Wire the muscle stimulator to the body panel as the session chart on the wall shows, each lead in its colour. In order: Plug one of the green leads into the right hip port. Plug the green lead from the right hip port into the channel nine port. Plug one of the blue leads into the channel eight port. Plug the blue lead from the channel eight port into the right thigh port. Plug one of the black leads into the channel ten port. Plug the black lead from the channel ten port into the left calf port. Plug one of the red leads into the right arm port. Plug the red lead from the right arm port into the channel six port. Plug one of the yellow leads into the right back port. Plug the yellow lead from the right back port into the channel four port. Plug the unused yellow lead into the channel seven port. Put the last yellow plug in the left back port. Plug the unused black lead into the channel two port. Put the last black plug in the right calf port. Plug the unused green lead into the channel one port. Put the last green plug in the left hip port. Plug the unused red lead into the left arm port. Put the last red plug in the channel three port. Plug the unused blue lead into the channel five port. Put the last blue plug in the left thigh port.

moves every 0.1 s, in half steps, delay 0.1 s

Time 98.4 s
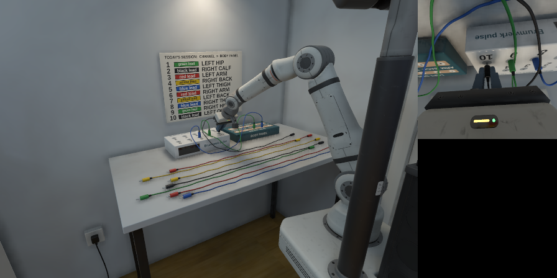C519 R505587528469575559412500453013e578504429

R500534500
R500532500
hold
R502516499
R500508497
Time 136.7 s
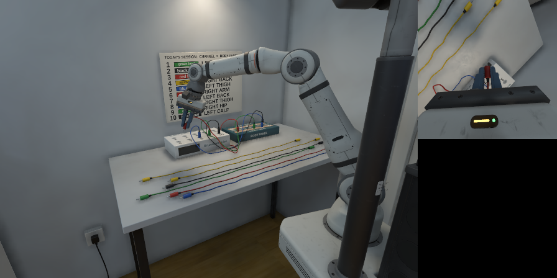C519 R467563476469594512406468514013e564507421

R485482551533476491500
R479486550532476489500
R477492549533476491500
R475494548535478490500
R474496546535478490500
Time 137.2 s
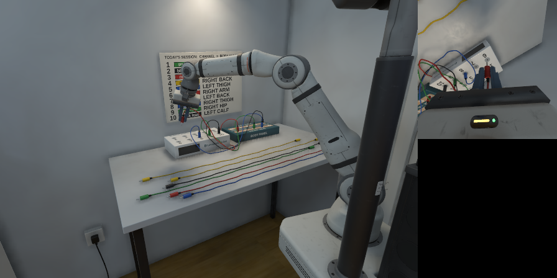C519 R462560489473591532404476486013e558511423

R471498546535476490500
R473504544533476491500
R473512542533476491500
R477536537533476491500
R482558526531478492500
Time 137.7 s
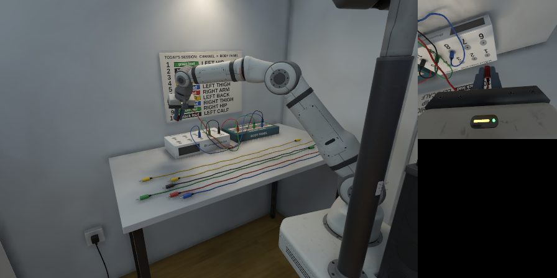C519 R455563500471581551408492461013e553514424

R491578514522484493500
R495586504514492495500
R500576500506496498500
R500552497
R502526499
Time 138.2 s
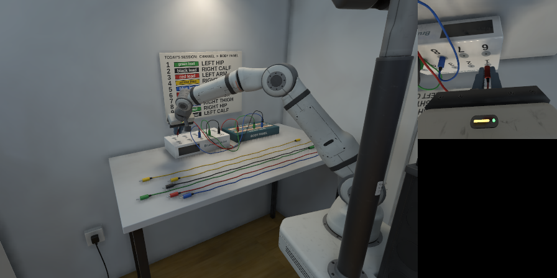C519 R453581501470575558412500453013e551516425

R502514499
hold
hold
R500498500
hold
hold
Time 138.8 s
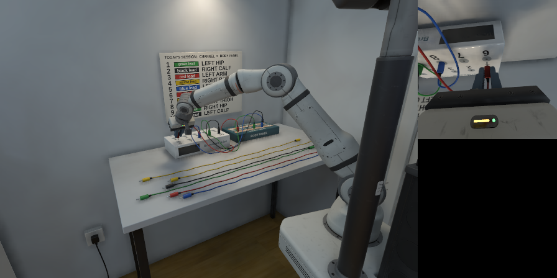C519 R453583501470576558412500453013e551516425

hold
R502502499
R500504497
R500506497
R500508497
R502510499
R500510500
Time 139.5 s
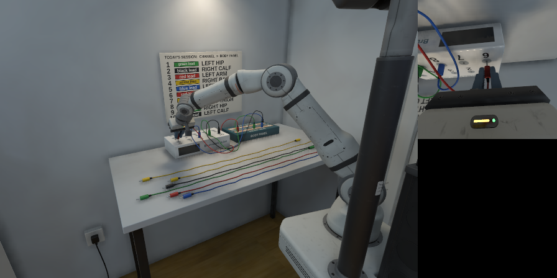C519 R454585501470576558412500453013e551516425

R500510500
R500508500
R500508500
R500506500
hold
hold
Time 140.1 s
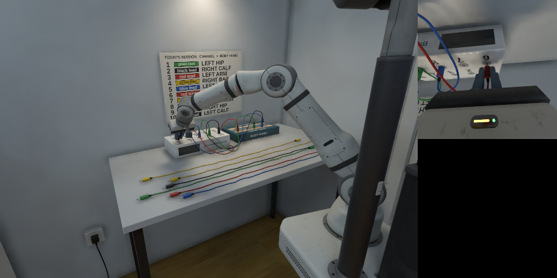C519 R454586501469575558412500453013e551516425

R500516500
R500526500
R500534500
R500534500
R500534500
R500524500
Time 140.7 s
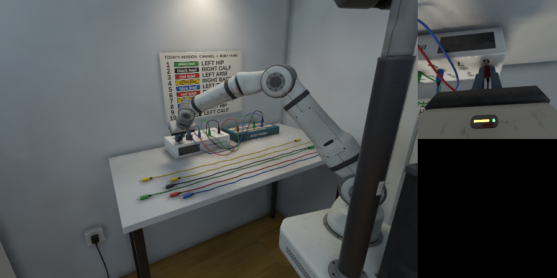C519 R454588501468574559412500453013e550516425

R500516500
R500508500
R500502500
R500498500
hold
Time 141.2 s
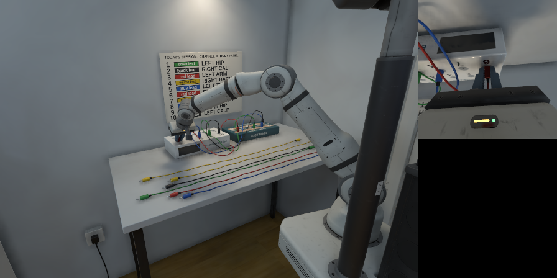C519 R454588501469575558412500453013e550517425

R502496499
hold
hold
R502496499500500500510
hold
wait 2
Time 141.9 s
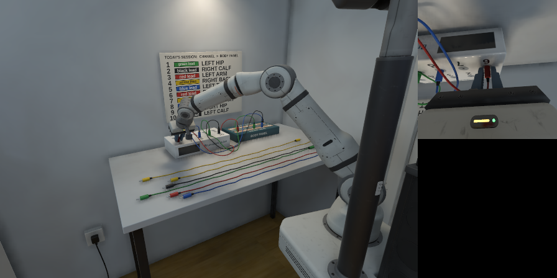C519 R454587501469576558412500453023e551516425

hold
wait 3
R505478486
R514454472
R527422458500498497500
R539414459498496494500
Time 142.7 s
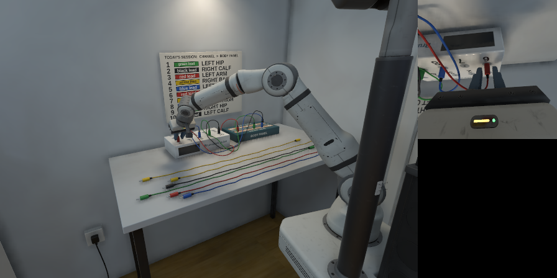C519 R456582497469576558412500453023e555512421

R566430474494490485500
R594458496492484476500
R602484515490478470500
R601500520489476468500
R595508522489476468500
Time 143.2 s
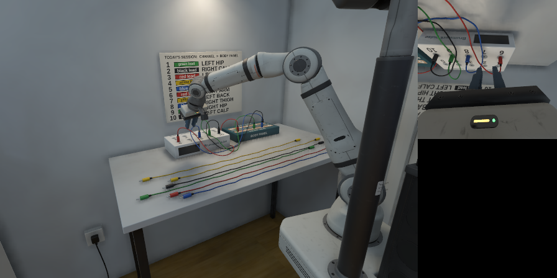C519 R475569495476583550419512442023e569504418

R597510524491476467500
R595510522491476467500
R594510523490476465500
R594510523490478465500
R593510522491478467500
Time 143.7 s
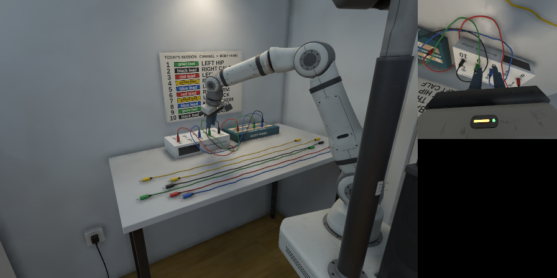C519 R499572501492591540439527425023e576502420

R594510523491476467500
R594508523491476467500
R594510523490476465500
R595510522490478465500
R594510523491478467500
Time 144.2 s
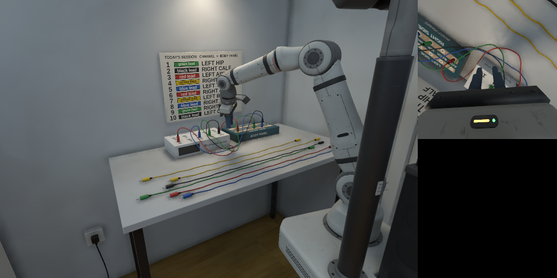C519 R522575506511594532465534413023e580501423

R594510523491476467500
R595510522491476467500
R594508523491476467500
R593508522491478467500
R593510522490476465500
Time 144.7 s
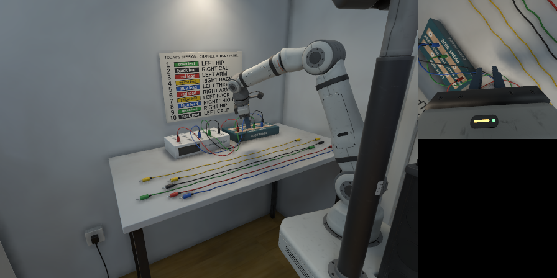C519 R546577512531591529494532406023e584500425

R595510522490476465500
R595510522491476467500
R594510523491478467500
R593510522491476467500
R594514523491476467500
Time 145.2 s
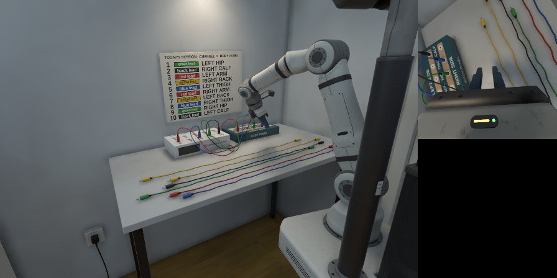C519 R570580518550581530521522405023e587500427

R594516523491476467500
R593526526491476467500
R592536527492478469500
R588550530494482475500
R580562531494486482500
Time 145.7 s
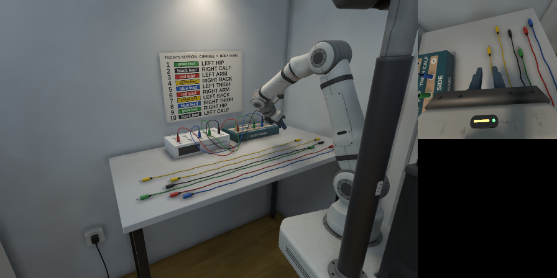C519 R595588526565567536545504411023e591501431

R559558524496492488500
R538544514
R516524508
R508512504
R501504502
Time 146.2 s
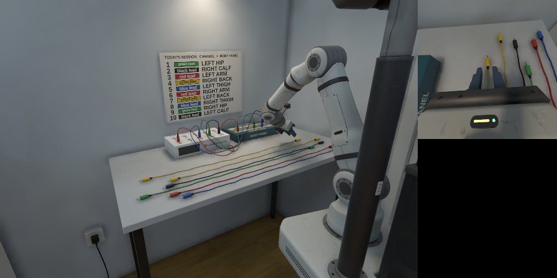C519 R605597530567564537549500413023e592504438

hold
hold
hold
R519510509
R535524517500502500500
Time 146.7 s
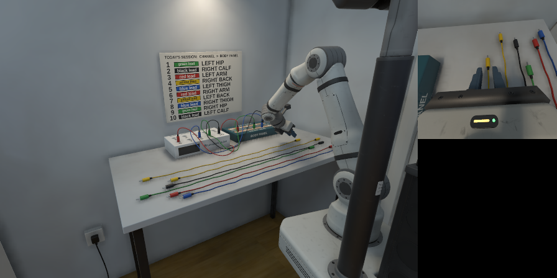C519 R605598530567564537549500413023e592505438

R543534521500504500500
R536534518500504500500
R527530513
R517522510
R508512504
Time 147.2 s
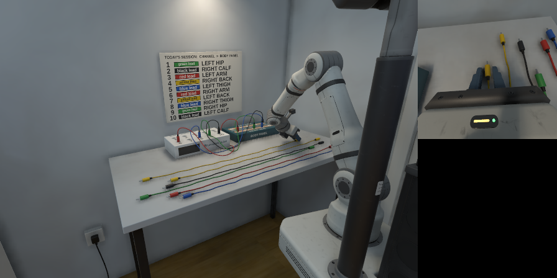C519 R614606534568564536547500412023e593508445

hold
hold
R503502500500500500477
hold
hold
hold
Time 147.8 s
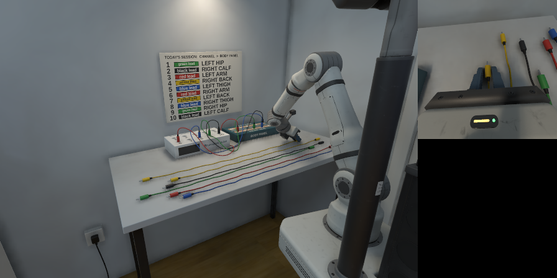C519 R614606535568564536547500412014e593508445

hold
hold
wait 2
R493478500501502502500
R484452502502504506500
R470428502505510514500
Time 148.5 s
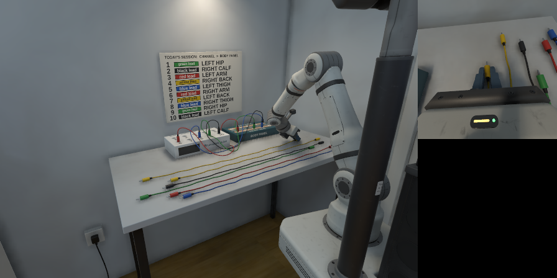C519 R612602535567565536546501411013e594507443

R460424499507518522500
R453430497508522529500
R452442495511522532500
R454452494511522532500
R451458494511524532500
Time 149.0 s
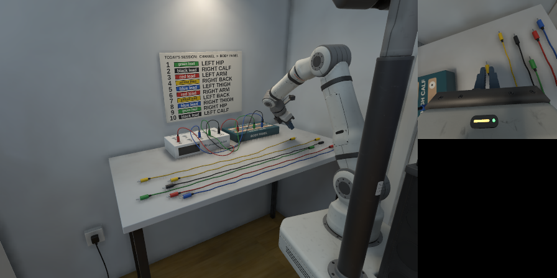C519 R600585534555578530525519405000e595503435

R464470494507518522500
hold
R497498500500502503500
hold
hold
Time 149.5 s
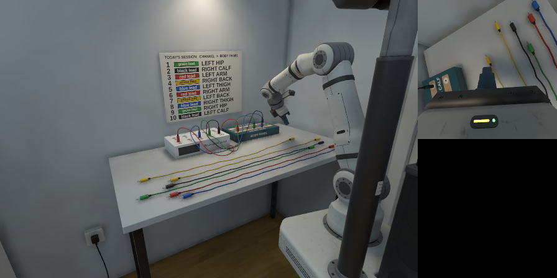C519 R597582533550582528518522404000e595502434

R503510500498494494523
R504520502496488488500
R505530504494480482500
R505530504495476476500
R505532504493474473500
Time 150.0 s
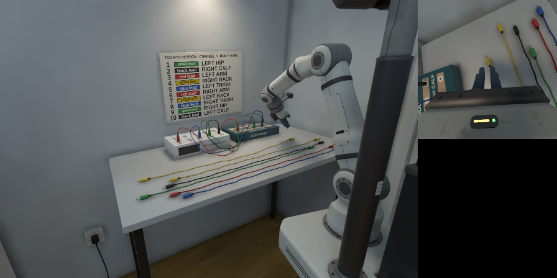C519 R598587534556577532531516406021e593503435

R505532504493474473500
R505532504493474473500
R504528502494474475500
R504528502494482482500
R504528502497490490500
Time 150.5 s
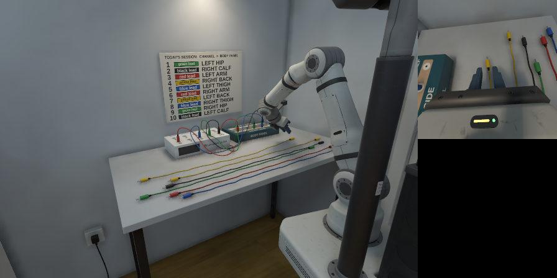C519 R599595535564566540552502415023e590505439

R503518500499494496500
R502510499
hold
hold
hold
hold
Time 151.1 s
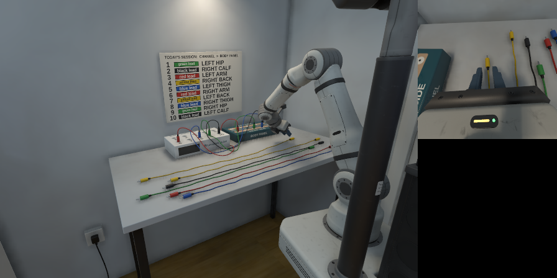C519 R599598535564565542555500416023e590506440

R515510511499500498500
R531522519
R540534525
R535534521
R526530516
R515522511
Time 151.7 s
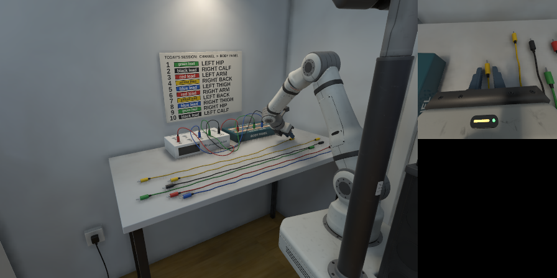C519 R607604539564565541554500416023e592509446

R508512504
hold
hold
R500502500500500500477
hold
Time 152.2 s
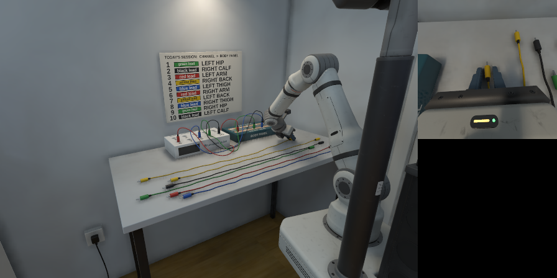C519 R608606540564564542555500416022e592509447

hold
hold
hold
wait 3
R499476498
R493448498501504504500
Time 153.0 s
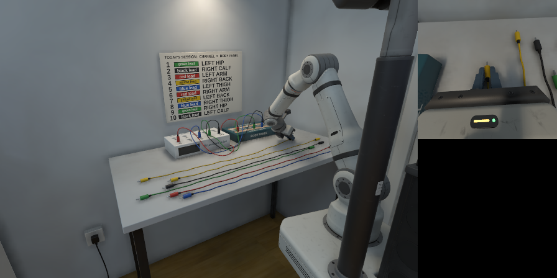C519 R608606540564564542555500416012e592509446

R485420496505512514500
R476412495508518524500
R471418494510522530500
R469430491508524531500
R463442490508524531500
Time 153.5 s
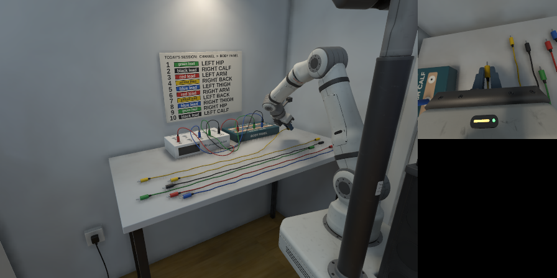C519 R602586539556574537540514409012e594503437

R459448488508524531500
R454454484509524533500
R451460484509524533500
R449466481508524531500
R446472480508524531500
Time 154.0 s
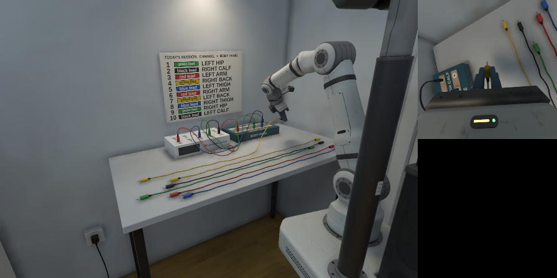C519 R591575535541585532514529405012e595501431

R445478478509526533500
R446482477509526533500
R446484477508524531500
R445484478508524531500
R443486482509524533500
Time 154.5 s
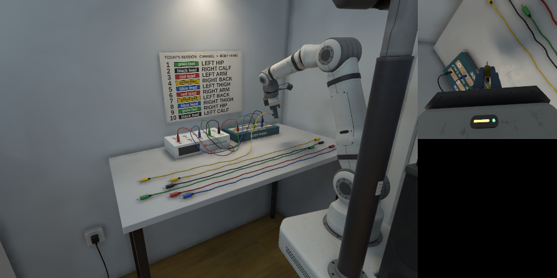C519 R578570530526591532488536407012e595499425

R443486487509524533500
R444486494509524533500
R442486502508524531500
R443488514508524531500
R447490522509524533500
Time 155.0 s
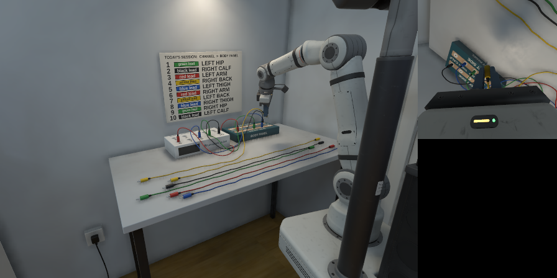C519 R564567528507593535458535416012e595498423

R452492533511524532500
R458492541511524532500
R464494549509524533500
R469494552509524533500
R474496556511524532500
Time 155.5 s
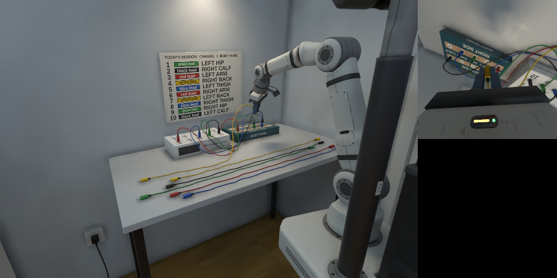C519 R553565538490590543433526430012e594500428

R477498557511524532500
R480502557511524532500
R480510554509524533500
R481536549508524531500
R487562539508522529500
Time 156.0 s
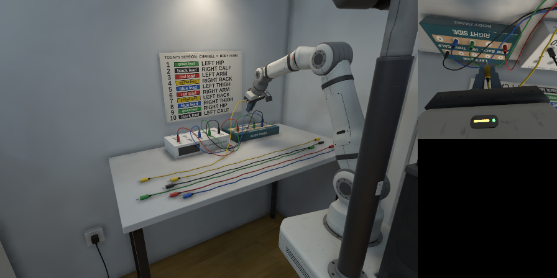C519 R547566552476581553415509448012e593503435

R492582523507514520500
R499588508505508511500
R502572499
R502552499
R502526499
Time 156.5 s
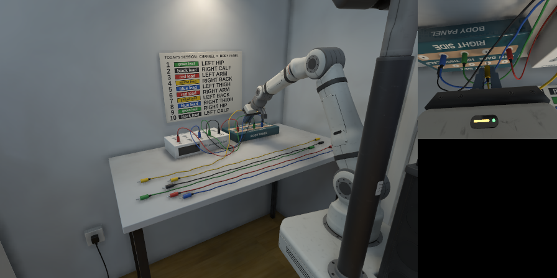C519 R545585556472575559410500456012e591506440

R500514500
R499504498
hold
hold
hold
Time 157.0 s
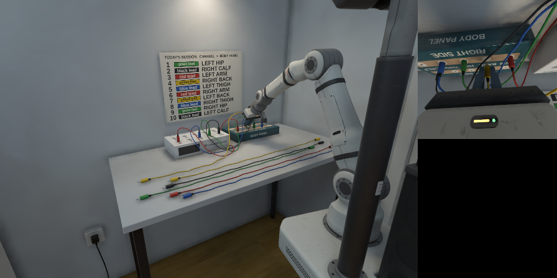C519 R545588556472576559410500456012e591506441

R500504500
R500510500
R500514497
R500512497
R500510500
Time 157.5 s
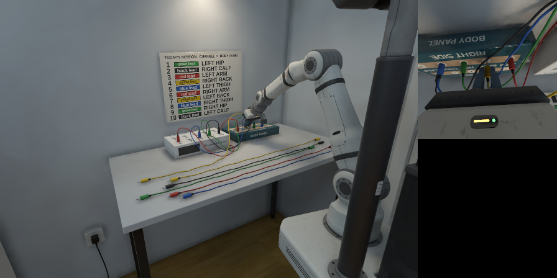C519 R545590555472576559410500456012e591506441

R500510500
hold
hold
hold
R499516498
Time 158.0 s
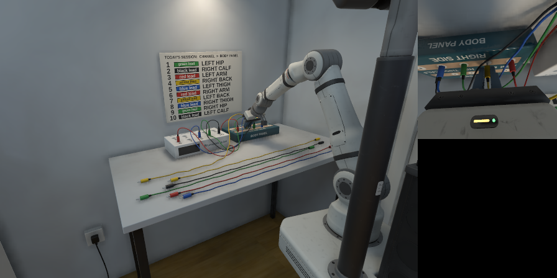C519 R546590556472575560410501456012e591506441

R500526500
R500534500
R500534500
R500534500
R500524500
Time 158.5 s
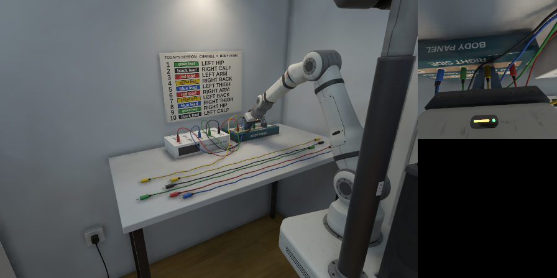C519 R545593556471574561410501456013e590507442

R500516500
R500508500
R500502500
R499498498
R499496498
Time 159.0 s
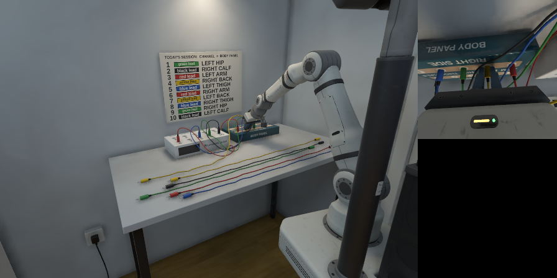C519 R545593556472575560410501456013e590507442

hold
hold
R500496497498500501510
hold
hold
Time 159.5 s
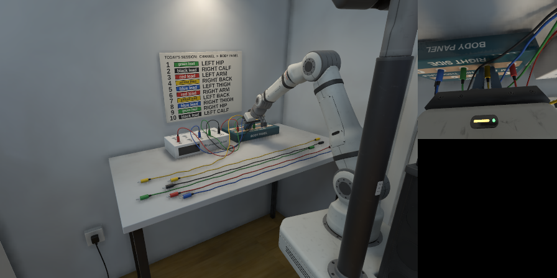C519 R545593555472576559410500457021e590507442

hold
hold
hold
R506478488
R513456471
R525432447498502501500
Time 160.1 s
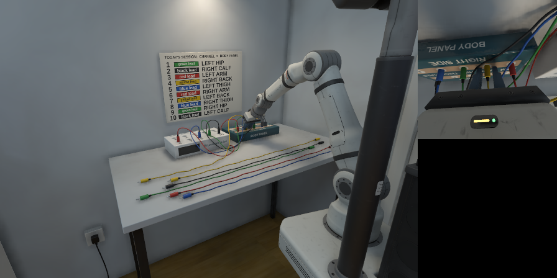C519 R546590554471576559410500457023e592505439

R530430426494504502500
R520436409486510505500
R500448398479514505500
R471468402471520508500
R450484411467522509500
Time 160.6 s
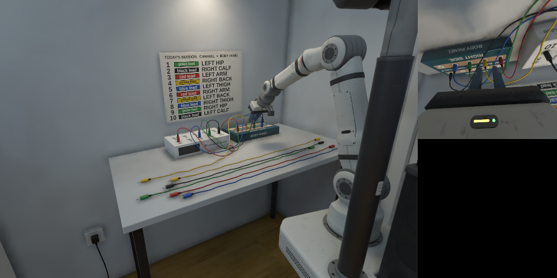C519 R550575534473580553407493464023e597497419

R431498422465524510500
R421504429465524510500
R417508434467524512500
R417510434467522512500
R417508434467522512500
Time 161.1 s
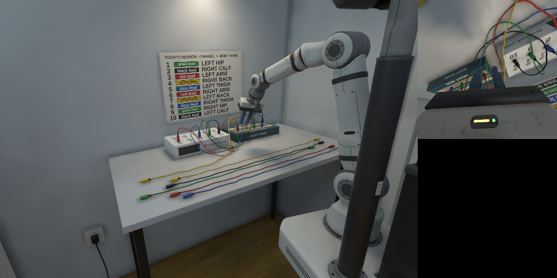C519 R530575513474591532403476491023e593497418

R417506434467522512500
R417508434467524512500
R418508436467524512500
R418508436467522512500
R418506436467522512500
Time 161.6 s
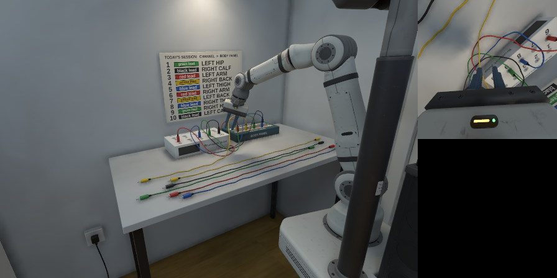C519 R512577498470595514406468516023e586499420

R417508434467522512500
R417508434467524512500
R418508436467524512500
R418506436467524512500
R418506436467522512500
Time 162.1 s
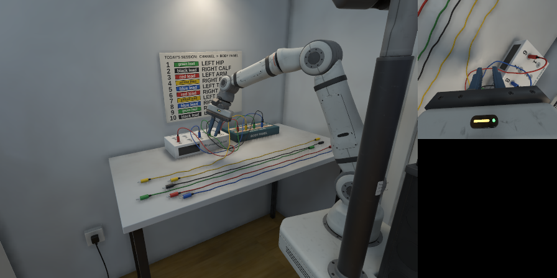C519 R489579480461592492417469546023e578502423

R418506436467522512500
R418506436467522512500
R420508437468524514500
R420508437468524514500
R420508435468524511500
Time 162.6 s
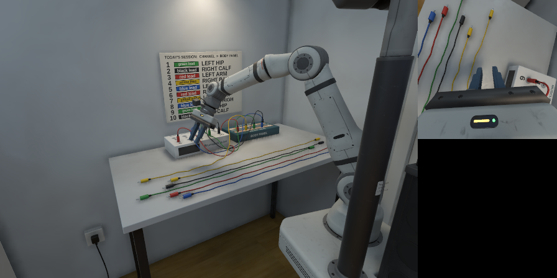C519 R471580465450584477430477567023e570505423

R418510436468524511500
R418512436468524514500
R418524439468522514500
R416534440471522511500
R418552446476518508500
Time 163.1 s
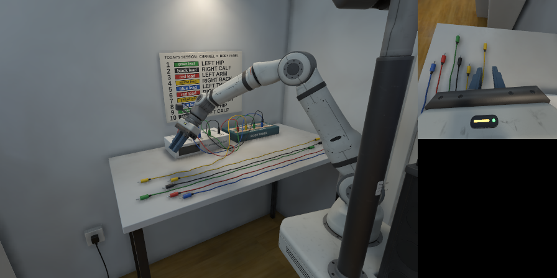C519 R449585447437569466448494585023e560510423

R427560451483514507500
R445556466491508504500
R465544479
R481524491500500503500
R492514499
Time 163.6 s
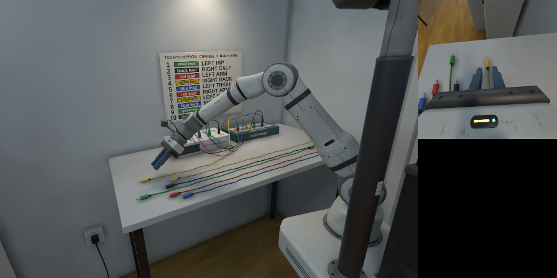C519 R436597439432565465454500589023e550516423

hold
hold
hold
hold
R486512491
R471526481500498500500
